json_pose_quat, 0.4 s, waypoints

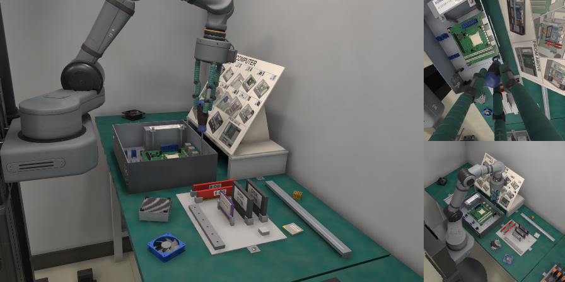R 481 70 214, -11 0 -99, 93 36 -11, 34. Base. Camera 102 -894 491, 37 86 -35, 93 -37 5
{"arm": {"position": [0.481, 0.070, 0.214], "rotation": [0.046, -0.564, -0.824, 0.032], "gripper": 0.034}, "base": [0.000, 0.000, 0.000]}

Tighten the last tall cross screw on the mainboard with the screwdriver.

{"arm": {"position": [0.479, 0.072, 0.214], "rotation": [0.022, -0.133, -0.990, 0.052], "gripper": 0.000}, "base": [0.000, -0.001, 0.000]}
